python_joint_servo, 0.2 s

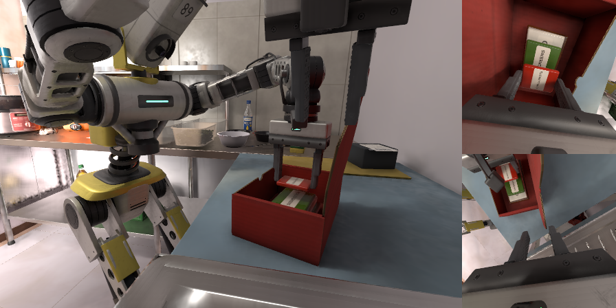R joints 110 15 -87 32 -72 106 -69, 586 -164 238, -1 26 -97, 100 3 0, 39. L joints 109 10 -109 72 -68 83 -31, 503 28 88, 0 1 -100, -100 -3 0, 65. Torso joints 285. Base. Camera 637 -424 249, -53 81 -24, 83 55 1
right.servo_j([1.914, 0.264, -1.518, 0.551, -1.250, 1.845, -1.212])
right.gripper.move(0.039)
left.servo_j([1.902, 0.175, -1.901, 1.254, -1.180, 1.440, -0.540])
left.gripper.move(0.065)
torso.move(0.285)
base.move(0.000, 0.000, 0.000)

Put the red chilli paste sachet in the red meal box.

right.servo_j([1.914, 0.265, -1.517, 0.555, -1.250, 1.845, -1.210])
left.servo_j([1.860, 0.152, -1.913, 1.239, -1.206, 1.398, -0.531])
left.gripper.move(0.059)
